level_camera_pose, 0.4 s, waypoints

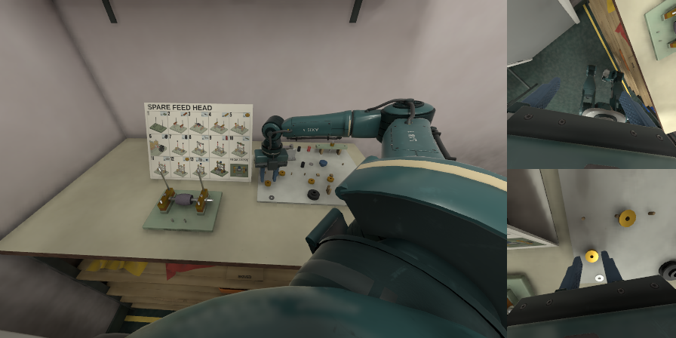R 57 442 473, -2 100 1, 99 2 10, 36. L -316 162 1, 0 100 0, 74 0 67, 110. Base. Head -42 40. Camera 1327, 0 64 77, 100 0 0
R514611368498600501599502510036 L421541250500600500574500567110 B500500500 E500500

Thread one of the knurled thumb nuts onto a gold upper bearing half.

R514614368498600500600502509036 E501500
